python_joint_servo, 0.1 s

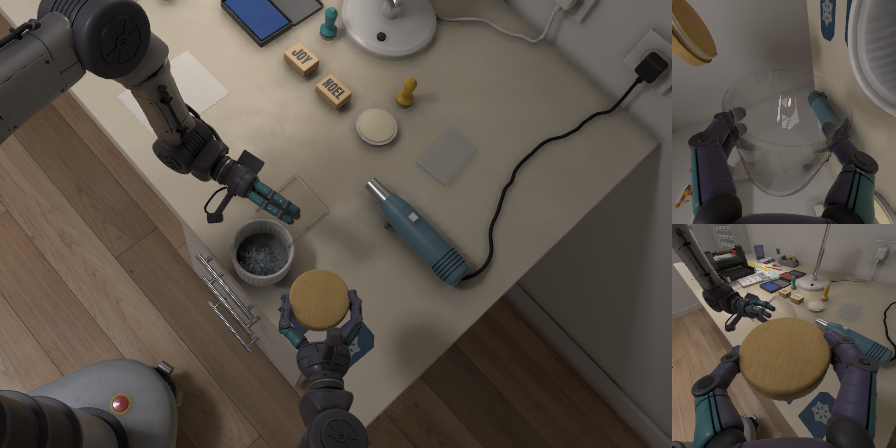R joints 85 -9 60 33 12 -52 -10, 414 155 198, -8 94 -34, 100 9 0, 63, tips 0 -37 96, 8 37 97, -8 37 97. L joints 96 58 12 92 -84 68 -23, 377 295 116, 88 -46 -10, 10 38 -92, 62, tips 0 38 96, 8 -36 97, -8 -36 97. Torso joints 414. Camera 355 -37 902, 10 38 -92, 99 5 12
right.servo_j([1.483, -0.164, 1.044, 0.577, 0.218, -0.904, -0.180])
right.gripper.move(0.063)
right.move_thumb(0.000, -0.037, 0.096)
right.move_index(0.008, 0.037, 0.097)
right.move_middle(-0.008, 0.037, 0.097)
left.servo_j([1.669, 1.005, 0.214, 1.607, -1.474, 1.179, -0.406])
left.gripper.move(0.062)
left.move_thumb(0.000, 0.038, 0.096)
left.move_index(0.008, -0.036, 0.097)
left.move_middle(-0.008, -0.036, 0.097)
torso.move(0.414)

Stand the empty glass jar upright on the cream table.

right.servo_j([1.480, -0.165, 1.044, 0.574, 0.218, -0.905, -0.183])
right.gripper.move(0.048)
right.move_thumb(0.000, -0.003, 0.089)
right.move_index(0.008, 0.009, 0.093)
right.move_middle(-0.008, 0.008, 0.093)
left.servo_j([1.773, 1.007, 0.149, 1.595, -1.519, 1.099, -0.159])
left.gripper.move(0.047)
left.move_thumb(0.000, 0.001, 0.087)
left.move_index(0.008, -0.006, 0.092)
left.move_middle(-0.008, -0.007, 0.092)
torso.move(0.415)
